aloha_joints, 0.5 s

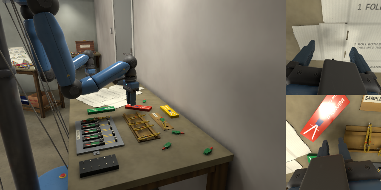R joints 2 4 109 0 -113 -2, 449 -226 58, 0 0 -100, 0 -100 0, 28. L joints 13 -2 116 0 -114 -13, 400 288 56, 0 0 -100, 0 -100 0, 94. Torso joints 686. Base. Camera -59 -1125 441, 52 80 -31, 84 -55 -2
[0.218, -0.041, 2.029, 0.000, -1.988, -0.219, 1.00, 0.036, 0.070, 1.906, 0.003, -1.978, -0.030, 0.30, 0.686, 0.000, 0.000, 0.000]

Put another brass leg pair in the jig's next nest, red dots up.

[0.230, -0.037, 2.020, 0.004, -1.985, -0.228, 1.00, 0.023, 0.073, 1.904, -0.004, -1.980, -0.021, 0.30, 0.686, -0.019, -0.082, 0.002]
